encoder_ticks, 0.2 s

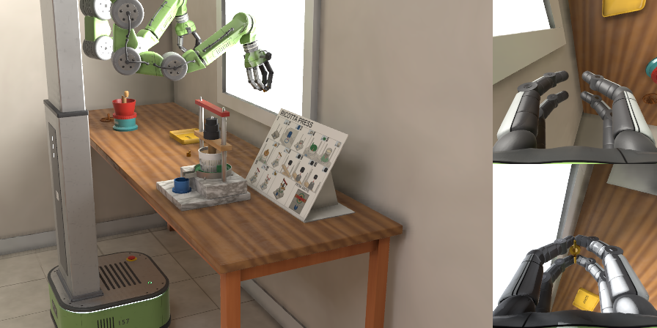R joints 11 -4 72 57 130 135 -78, 583 -296 1069, 32 -6 -95, -91 -30 -29, 0, tips 18 -6 146, 18 7 146, -18 7 146, -18 -7 146. L joints 18 -3 76 62 66 -155 39, 547 351 1131, 32 11 -94, -94 17 -30, 20, tips 18 18 147, 18 -18 146, -18 -18 146, -18 18 147. Torso joints 774. Base. Camera -599 -2512 1540, 43 85 -30, 90 -45 0
2177,2006,2865,2696,3529,3580,1156,0,18,-6,146,18,7,146,-18,7,146,-18,-7,146,2256,2015,2913,2753,2794,290,2486,20,18,18,147,18,-18,146,-18,-18,146,-18,18,147,774,0,0,2048

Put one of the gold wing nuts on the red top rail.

2188,2021,2914,2650,3515,3603,1022,0,18,14,134,18,-22,126,-18,-25,126,-18,24,126,2256,2015,2914,2753,2794,290,2487,20,18,18,147,18,-19,146,-18,-18,147,-18,18,147,774,0,0,2048
